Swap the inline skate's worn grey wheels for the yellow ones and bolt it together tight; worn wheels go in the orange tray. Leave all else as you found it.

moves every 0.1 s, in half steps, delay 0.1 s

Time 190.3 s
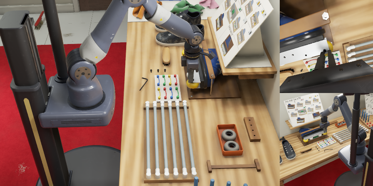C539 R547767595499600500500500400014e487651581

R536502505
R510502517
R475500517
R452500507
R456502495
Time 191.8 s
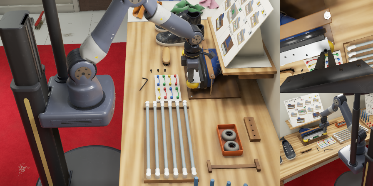C539 R547767595500600500500500400013e487651582

R542502494
R536502505
R510502517
R474502515
R452500507
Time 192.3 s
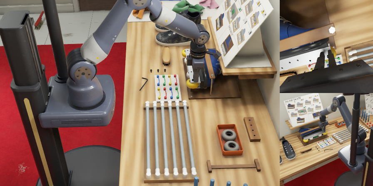C539 R553767596500600500500500400014e491654582

R456500495
R486500485
R521502486
R542502494
R535502506
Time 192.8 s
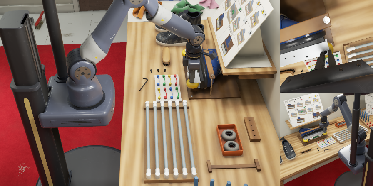C539 R550767595500600500500500400014e488652581

R512500517
R487500508
R475500497
R475502497
hold
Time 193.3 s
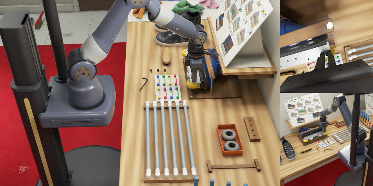C539 R550767596500600500500500400013e489653582

hold
hold
R498500499500500500487
hold
hold
hold
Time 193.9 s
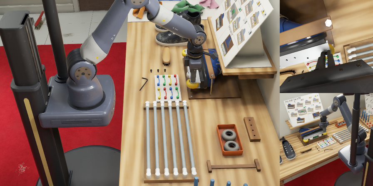C539 R550767595500600500499500400009e489653582

R499500502500526500500
R499500502500570500500
R499500502500582500500
R499500502500564500500
R498500499500488500500
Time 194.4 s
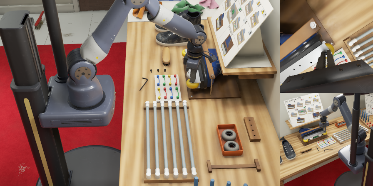C539 R550767595499600500461500408009e489653582

hold
hold
hold
hold
R498500499500546500500
R498500499498592499500
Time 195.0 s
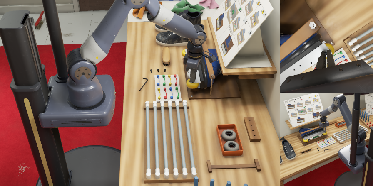C539 R550767595499600500466499406009e489653582

R498500499498608499500
R498500499498602499510
R498500499500564500500
hold
R498502499
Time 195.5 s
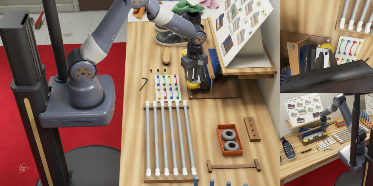C539 R550767596499600500408499460019e489653582

R498500499500500500500
R497484500
R492468507500496500500
R477468535500474500500
R458478563500452500500
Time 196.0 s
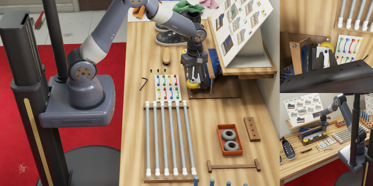C539 R550763596499600500408499460019e487651582

R448490581501440498500
R442498589501432498500
R442502589502432501500
R442504591502432501500
R444514588502428501500
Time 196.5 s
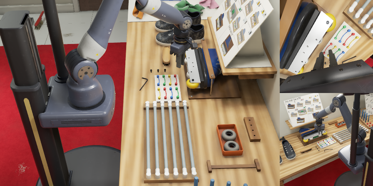C539 R536760618500600500444500417019e478647591

R444530585503424500500
R452556571503442500500
R464576555500464500500
R478586533500484500500
R489580514
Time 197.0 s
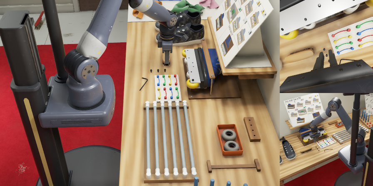C539 R523771639500600499497499400019e477652604

R495560504
R498536499
R500516497
hold
hold
